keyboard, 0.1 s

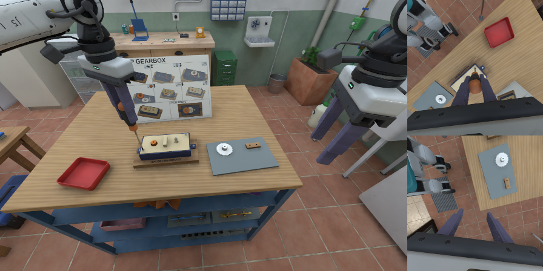R 282 279 248, 0 100 0, 31 0 95, 71. L -227 286 374, 0 100 0, -89 0 46, 29. Camera 1369, 0 70 71, 100 0 0

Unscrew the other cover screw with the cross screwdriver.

L> q13 x29
